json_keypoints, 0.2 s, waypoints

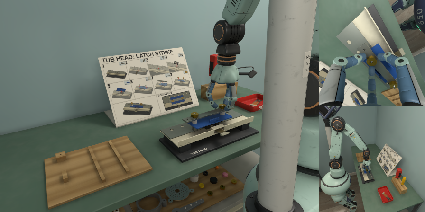R 300 -38 111, 1 0 -100, -40 92 0, 32, tips 0 -24 147, 21 12 147, -21 12 146. Base. Camera -234 500 422, 82 -43 -39, -48 -88 -4
{"arm": {"points": [299.6, -38.4, 230.7, 310.7, -62.2, 110.7, 290.0, -14.4, 110.6], "thumb": [0.0, -24.2, 146.5], "index": [20.7, 11.9, 146.6], "middle": [-21.0, 11.7, 146.1]}, "base": [0.0, 0.0, 0.000]}

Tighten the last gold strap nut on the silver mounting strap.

{"arm": {"points": [299.6, -38.8, 230.5, 317.4, -51.6, 110.6, 283.1, -25.2, 110.5], "thumb": [0.0, -19.2, 146.5], "index": [16.7, 8.9, 146.6], "middle": [-18.0, 9.7, 147.1]}}
